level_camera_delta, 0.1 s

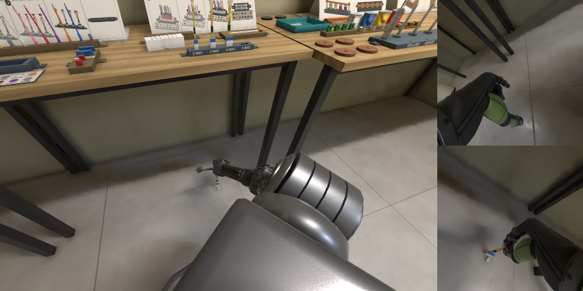R -10 839 591, 1 100 3, -8 -3 100, 3, tips 15 36 125, 23 54 125, 7 54 125, -10 43 56, -22 42 51. L -421 695 -130, 1 100 0, 69 -1 -73, 52, tips 15 -2 125, 15 -95 126, 6 -44 74, -10 -40 66, -22 -39 59. Base. Head -54 46. Camera 986, 0 72 70, 100 0 0

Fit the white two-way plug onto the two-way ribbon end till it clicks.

R500481498500500500497t501513496i499495498m499492496r500500500l500500500 L500527484500483500488t500491499i500511499m500500500r500500500l500500499 B500500500
